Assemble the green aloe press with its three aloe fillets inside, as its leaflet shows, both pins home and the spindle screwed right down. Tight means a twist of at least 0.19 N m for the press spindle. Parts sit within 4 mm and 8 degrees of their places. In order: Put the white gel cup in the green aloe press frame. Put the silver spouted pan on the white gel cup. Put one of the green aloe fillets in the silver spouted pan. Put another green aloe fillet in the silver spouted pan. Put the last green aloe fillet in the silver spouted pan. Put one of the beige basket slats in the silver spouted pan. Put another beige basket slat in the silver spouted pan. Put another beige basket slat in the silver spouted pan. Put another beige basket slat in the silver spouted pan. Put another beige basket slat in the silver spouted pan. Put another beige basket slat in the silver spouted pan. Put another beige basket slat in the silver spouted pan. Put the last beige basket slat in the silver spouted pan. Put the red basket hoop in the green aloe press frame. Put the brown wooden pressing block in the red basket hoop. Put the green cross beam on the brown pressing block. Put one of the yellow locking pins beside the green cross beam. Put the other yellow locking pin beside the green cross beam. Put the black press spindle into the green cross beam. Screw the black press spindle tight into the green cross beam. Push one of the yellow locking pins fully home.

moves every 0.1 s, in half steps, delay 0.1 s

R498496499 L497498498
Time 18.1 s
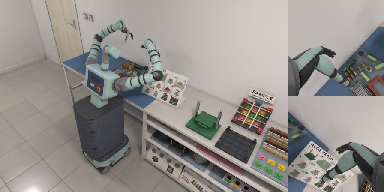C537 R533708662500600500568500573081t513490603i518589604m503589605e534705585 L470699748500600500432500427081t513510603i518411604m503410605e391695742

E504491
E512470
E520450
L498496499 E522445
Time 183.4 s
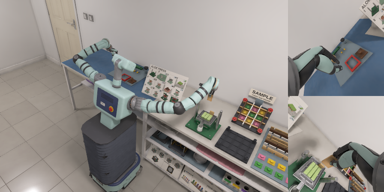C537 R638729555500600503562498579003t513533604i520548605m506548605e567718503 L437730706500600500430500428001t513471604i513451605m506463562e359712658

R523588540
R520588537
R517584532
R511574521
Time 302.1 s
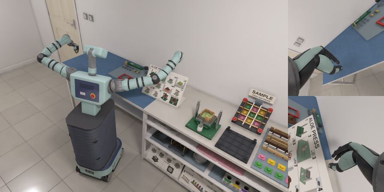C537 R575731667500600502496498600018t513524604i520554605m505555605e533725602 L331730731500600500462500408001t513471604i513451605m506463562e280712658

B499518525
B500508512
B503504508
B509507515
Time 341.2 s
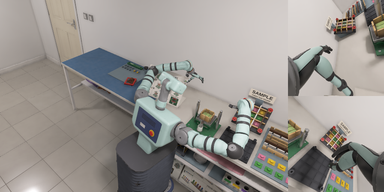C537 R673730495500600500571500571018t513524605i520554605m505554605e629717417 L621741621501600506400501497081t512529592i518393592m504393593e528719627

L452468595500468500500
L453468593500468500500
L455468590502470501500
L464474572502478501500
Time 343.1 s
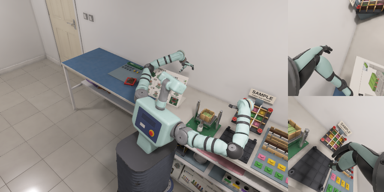C537 R673730496499600500571501571018t513524605i520554605m505554605e628717418 L607732651498600507407500464081t512529592i518393592m504393593e517715629

B491534508
B489542510
B488549512
B486554513
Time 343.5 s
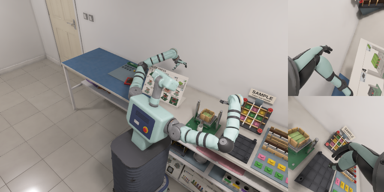C537 R660730508500600500569500573018t513524605i520554605m505554605e618717430 L590732662498600507408501462081t512529592i518393592m504393593e501715638

B485559514
B484563515
B483565515
B483566516
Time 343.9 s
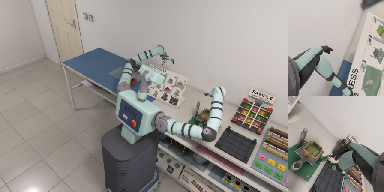C537 R638730529500600500566501575018t513524605i520554605m505554605e599717449 L562732680497600507409500458081t512529592i518393592m504393593e474715652

B483566516
B483565516
B484562515
B485558514
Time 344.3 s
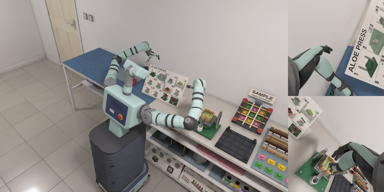C537 R611730552500600499562500578018t513524605i520554605m505554605e576717470 L527732699497600506411501454081t512529592i518393592m504393593e442715666

B487552512
L501496496 B488546511
B490540510
B492532508
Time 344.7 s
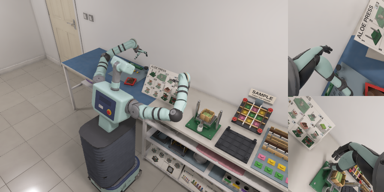C537 R588730570500600499559500581018t513524605i520554605m505554605e557717486 L499732713497600506413501450081t512529592i518393592m504393593e416715677

B494524505
B496515503
hold
hold
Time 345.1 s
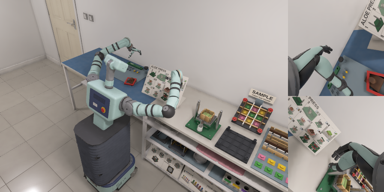C537 R577729577500600499557500582018t513524605i520554605m505554605e548717493 L486732720497600506414501449081t512529592i518393592m504393593e403715682

hold
hold
hold
hold
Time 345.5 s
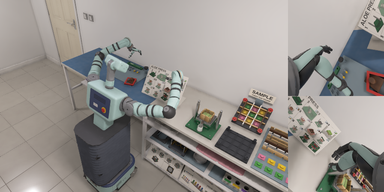C537 R579730577500600500557501582018t513524605i520554605m505554605e548717493 L487732719497600506414500449081t512529592i518393592m504393593e403715682

hold
hold
hold
L494512495501506499500
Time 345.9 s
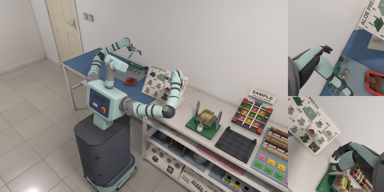C537 R578730577500600499557500582018t513524605i520554605m505554605e548717493 L486732719497600506414501449081t512529592i518393592m504393593e403715682

L490530493503512500500
L485552489504522498500
L482572484504530498500
L479580484507532498500
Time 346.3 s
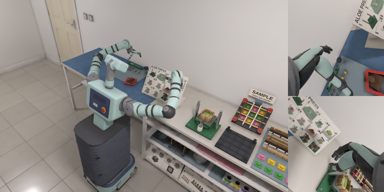C537 R578730577500600500557500582018t513524605i520554605m505554605e548717493 L485739718498600509410502457081t512529592i518393592m504392593e398719683

L478582483507534498500
L478582483506534500500
L479582484504534498500
L479582484506534497500
